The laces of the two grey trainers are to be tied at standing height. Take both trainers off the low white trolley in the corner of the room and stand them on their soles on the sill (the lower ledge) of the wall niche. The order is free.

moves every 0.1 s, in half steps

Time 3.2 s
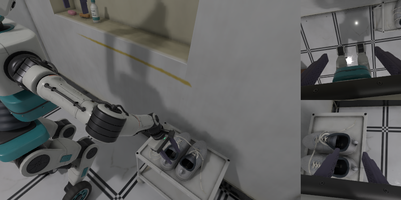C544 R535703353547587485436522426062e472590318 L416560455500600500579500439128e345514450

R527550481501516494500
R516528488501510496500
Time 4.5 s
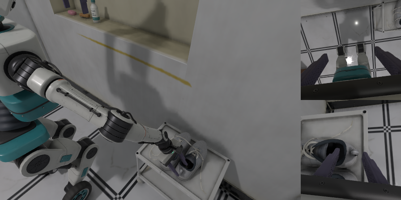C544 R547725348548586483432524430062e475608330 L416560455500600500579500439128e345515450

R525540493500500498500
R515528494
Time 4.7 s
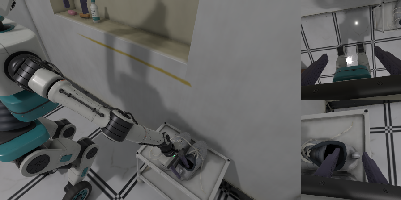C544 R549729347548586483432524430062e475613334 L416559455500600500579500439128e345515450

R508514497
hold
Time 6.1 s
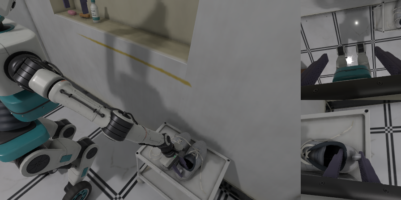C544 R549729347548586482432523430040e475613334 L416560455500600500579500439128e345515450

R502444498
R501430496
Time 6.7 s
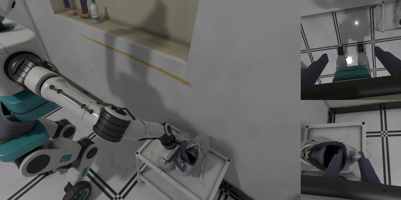C544 R547706344548586482433523430040e474595321 L416560455500600500579500439128e345515450

R492446487
R495464493
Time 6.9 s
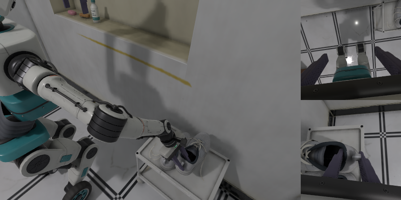C544 R546699343548586482432523430040e473590318 L416559455500600500579500439128e345515450

R499482496
hold
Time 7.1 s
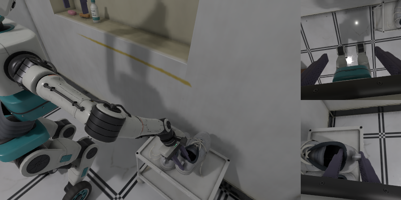C544 R546697342548586482432523430040e472588317 L416560455500600500579500439128e345515450

hold
R500498502
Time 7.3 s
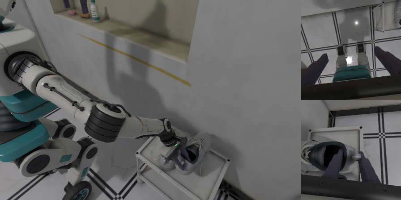C544 R546697342548586482432523430040e472589317 L416560455500600500579500439128e345515450

R500498502503500496500
hold
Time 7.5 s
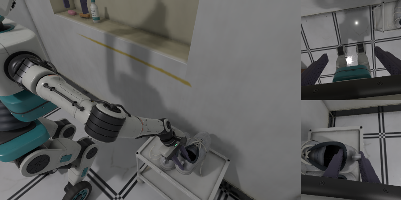C544 R546697342548586482432523430040e472588317 L416560455500600500579500439128e345515450

hold
hold
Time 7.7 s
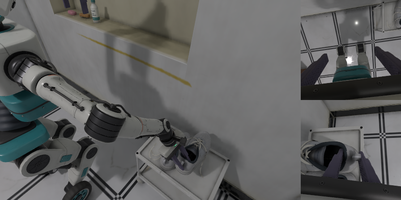C544 R546697342549586482433524430040e472588317 L416560455500600500579500439128e345515450

hold
hold
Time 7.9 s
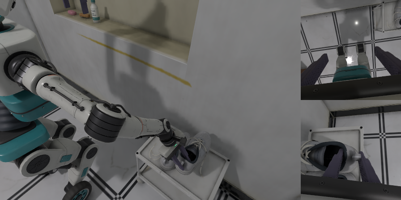C544 R546697342548586482433524430040e472588317 L416560455500600500579500439128e345515450

hold
hold
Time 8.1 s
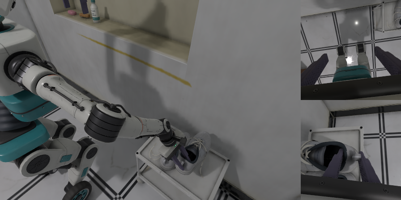C544 R546697342548586482433524430040e472588317 L416560455500600500579500439128e345515450

R496480512502494500500
R491462523504488503500
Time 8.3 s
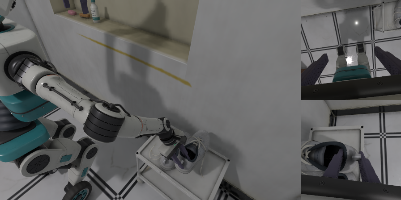C544 R545695344548586484435523428040e472587316 L416560455500600500579500439128e345515450

R485440536504480503500
R481424550504474503500
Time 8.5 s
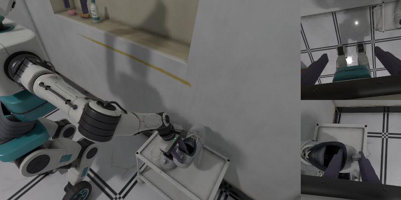C544 R543688349547587489441522422040e470583314 L416560455500600500579500439128e345515450

R478416558505470505500
R478412558505468505500
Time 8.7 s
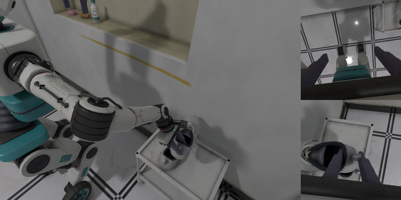C544 R540678355546589496450522416040e468578311 L416560455500600500579500439128e345515450

R480410560506468503500
R480412560506468501500
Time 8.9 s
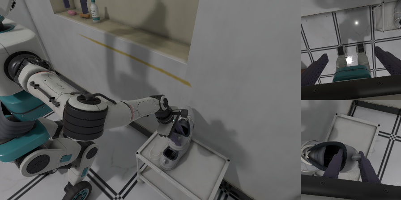C544 R538669361544590503461522411040e465574309 L416560455500600500579500439128e345515450

R480412562506468501500e480482483
R480410562506470501500e484492486
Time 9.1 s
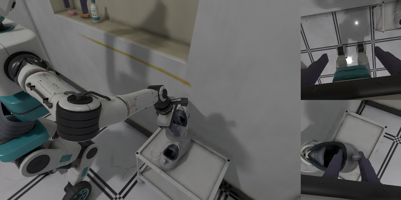C544 R535659368543590510472523407040e463572307 L416560455500600500579500439128e345515450

R482410562508470499500
R482410562508470497500
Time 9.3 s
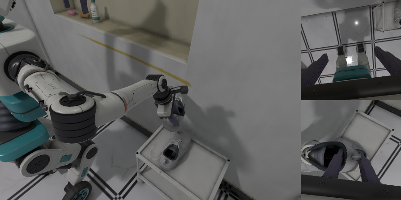C544 R534652373541590515481525405040e462571306 L416560455500600500579500439128e345515450

R484410560508470497500
R484410562508470497500
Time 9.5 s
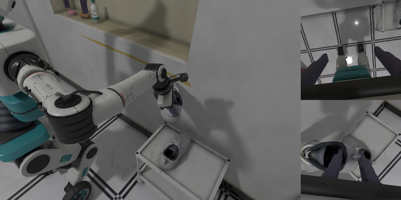C544 R532642380540589522493526404040e461571305 L416560455500600500579500439128e345515450

R484412562506472497500
R483412564506474497500
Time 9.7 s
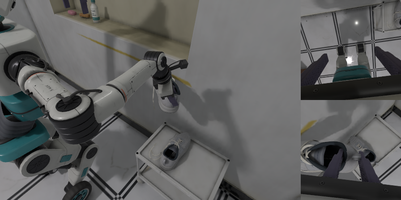C544 R529630388537588528507528404040e462572306 L416560455500600500579500439128e345515450

R485412565509474495500
R487414567509474495500
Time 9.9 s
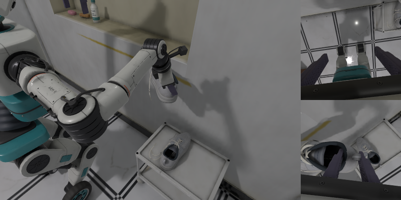C544 R528620395536587534517530406040e465574308 L416560455500600500579500439128e345515450

R489416569507476495500
R492418574507478493500
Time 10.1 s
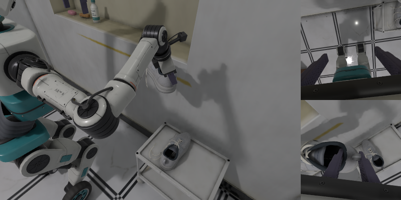C544 R527613401534586537525530408040e470579313 L416559455500600500579500439128e345515450

R498422576507480493500e555548586
R502428579505482495500e555538602
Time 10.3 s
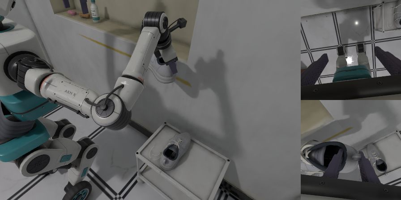C544 R526602411532585542535531411040e476585323 L416559455500600500579500439128e345514450

R509438586505488495500e548516611
R516448593503494494500
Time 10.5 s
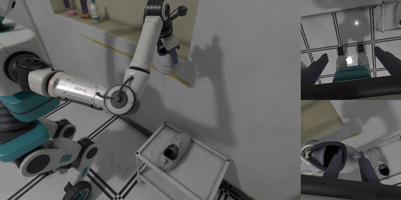C544 R527597419532584543538530413040e482587336 L416560455500600500579500439128e345515450

R524462596501498496500
R530476597501502496500
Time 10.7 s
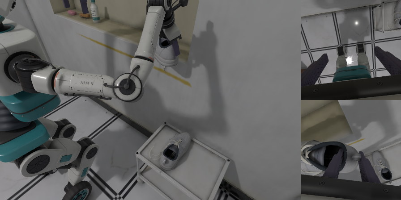C544 R530593432533585542539528412040e485586350 L416559455500600500579500439128e345515450

R534484597501504496500
R534488597500504498500
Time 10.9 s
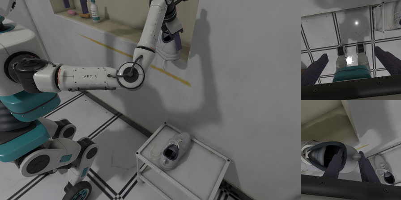C544 R533591440535585540538526412040e486584362 L416559455500600500579500439128e345515450

R534492597500504498500
R532498593503504496500
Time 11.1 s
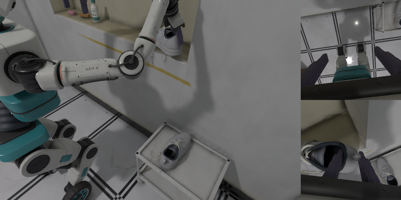C544 R538591453536585538537524410040e484580373 L416560455500600500579500439128e345515450

R529504583502504498500
R525508570502502498500
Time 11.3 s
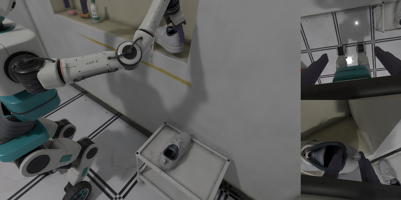C544 R541591462537585537536524410040e482576383 L416560455500600500579500439128e345515450

R519512555
R517520541504502499500
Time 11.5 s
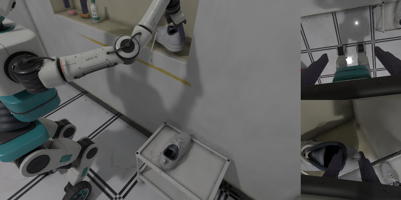C544 R542593468538585537536524410040e480574389 L416560455500600500579500439128e345515450

R511526522
R505528507
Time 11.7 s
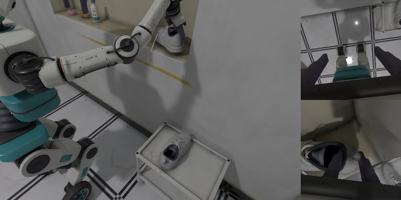C544 R543596469538585537535524410040e479574391 L416560455500600500579500439128e345515450

R502524498502500500500
R500520500502500502500
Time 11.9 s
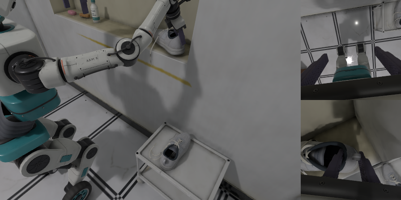C544 R543599469538585537536524410040e479577390 L416560455500600500579500439128e345515450

R498516502
R498512500
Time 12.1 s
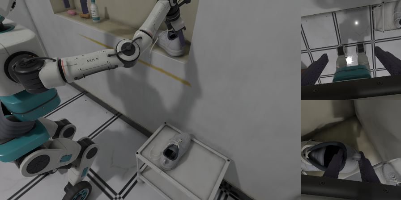C544 R543600469538585537535524410040e480578390 L416560455500600500579500439128e345515450

hold
R500504500502500502500
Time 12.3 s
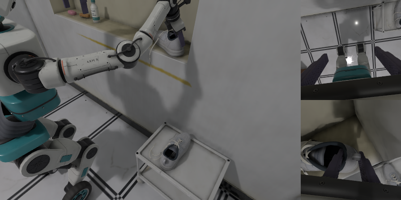C544 R543601469538585538535524410040e480578389 L416559455500600500579500439128e345515450

hold
hold
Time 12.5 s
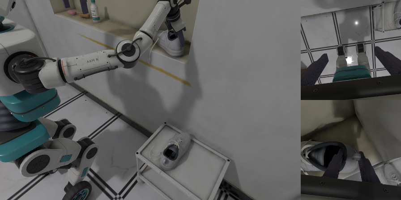C544 R543601469537585538535525410040e480578389 L416560455500600500579500439128e345515450

hold
hold
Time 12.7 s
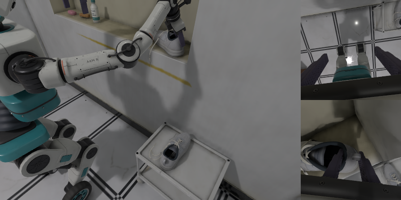C544 R543601469537585538535525410040e480578389 L416560455500600500579500439128e345515450

R500502500
hold
R500498500502500500500
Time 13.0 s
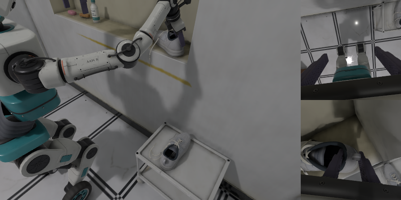C544 R543601469537585538535525410040e480578389 L416560455500600500579500439128e345515450

hold
hold
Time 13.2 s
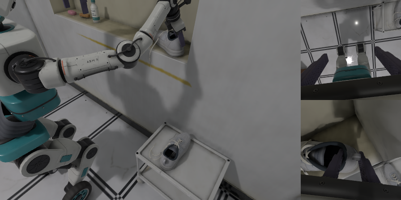C544 R543601469537585538535525410040e480578389 L416560455500600500579500439128e345515450

hold
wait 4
R500500500500500500522
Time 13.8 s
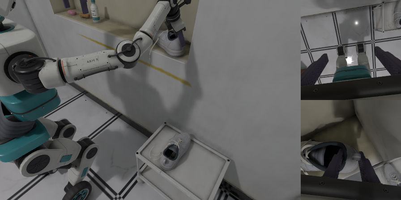C544 R543601469537585538535525410040e480578389 L416560455500600500579500439128e345515450

hold
hold
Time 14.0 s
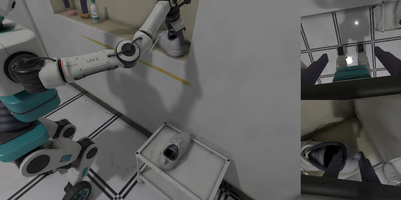C544 R543601469538585537535524410040e480578389 L416560455500600500579500439128e345515450

hold
hold
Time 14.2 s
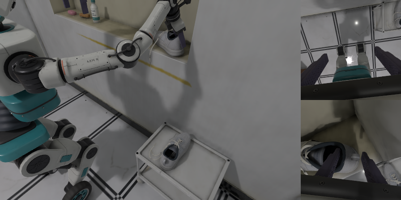C544 R543601469537585537535524410058e480578389 L416560455500600500579500439128e345515450

hold
hold
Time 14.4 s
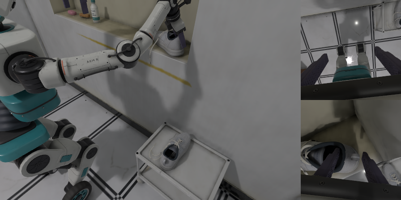C544 R543601469537585538535525410062e480578389 L416560455500600500579500439128e345515450

R495492495
R489480490498500500500
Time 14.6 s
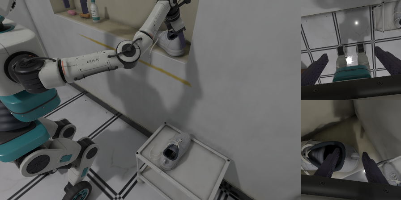C544 R543600468537585537535525410062e480578389 L416560455500600500579500439128e345515450

R484464486
R478454481
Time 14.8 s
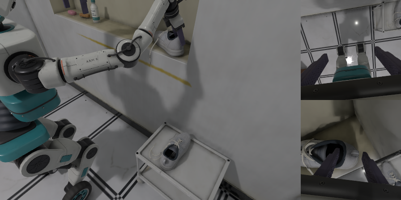C544 R541597467538585537535524409062e480577388 L416560455500600500579500439128e345515450

R474444468
R467442457500504502500
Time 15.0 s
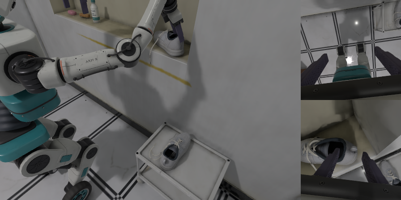C544 R537589463538585537535524409062e481575385 L416560455500600500579500439128e345515450

R469486445497516504500
R476544434496526503500
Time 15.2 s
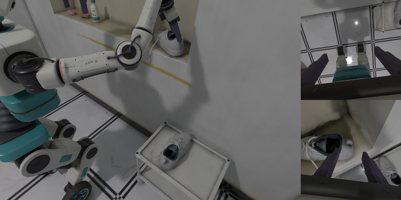C544 R534589456540585533527523407062e482575381 L416559455500600500579500439128e345515450

R485580433496528503500
R488588436496528503500
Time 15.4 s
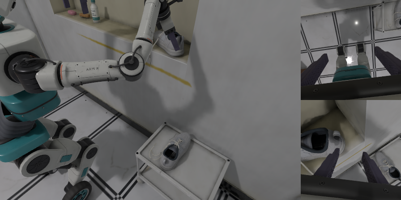C544 R532598449543586528517522404062e485582373 L416560455500600500579500439128e345515450

R488588436497526504500e506556440
R488586436497524504500
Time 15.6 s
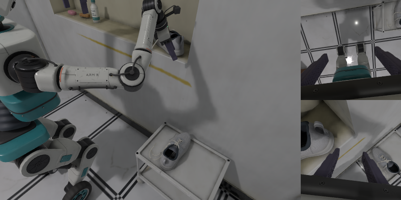C544 R531605444544586524509522403062e485588366 L416559455500600500579500439128e345515450

R489586434497522504500
R487584434497522504500
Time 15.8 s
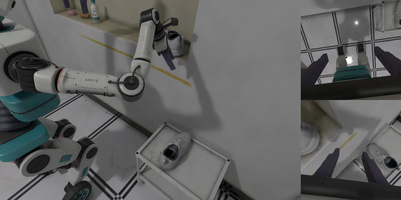C544 R530617434546587518498521402062e485592359 L416560455500600500579500439128e345515450

R487584434498520502500
R488584436498520502500
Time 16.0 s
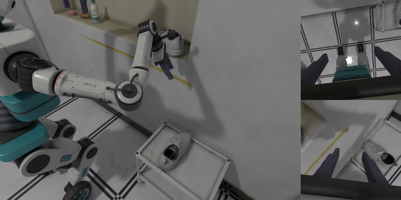C544 R528627427547587514491521403062e484595351 L416560455500600500579500439128e345515450

R489582434500520502500
R487580434500520502500
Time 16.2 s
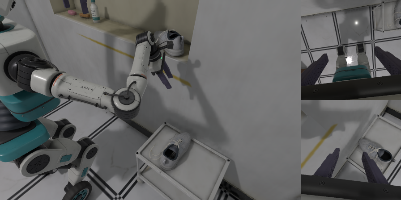C544 R527636420548587510483521404062e483597343 L416560455500600500579500439128e345515450

R487580434500520502500
R486582436500518502500
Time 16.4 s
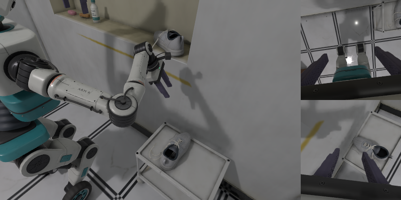C544 R526643414548587508477521405062e481597336 L416559455500600500579500439128e345515450

R486584436500518500500
R486582436500518500500
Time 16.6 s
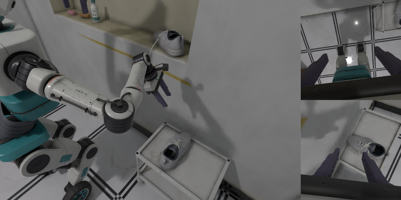C544 R524654405549587503469521407062e478596330 L416559455500600500579500439128e345515450

R488582436500518500500
R488582436500518500500
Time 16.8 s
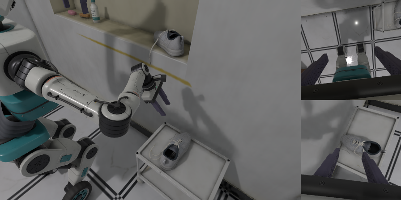C544 R523664398549587500463521410062e477594326 L416559455500600500579500439128e345515450

R486582438500516500500
R486582438500516500500
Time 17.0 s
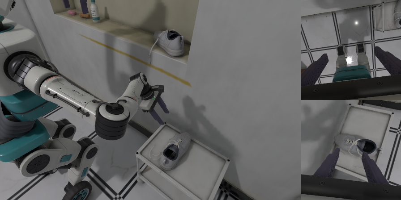C544 R521673391549587497457521412062e475593322 L416559455500600500579500439128e345515450

R486584436500516498500
R486584438500516498500
